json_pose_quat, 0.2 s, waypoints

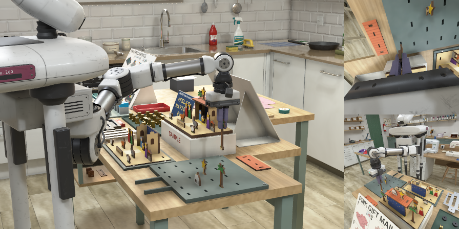R 815 48 997, 0 0 -100, -97 25 0, 6. Base. Camera -355 -1253 1483, 57 78 -25, 81 -59 -1
{"arm": {"position": [0.815, 0.048, 0.997], "rotation": [0.001, 0.614, -0.790, 0.000], "gripper": 0.006}, "base": [0.000, 0.000, 0.000]}

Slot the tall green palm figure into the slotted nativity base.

{"arm": {"position": [0.791, 0.067, 1.032], "gripper": 0.000}}
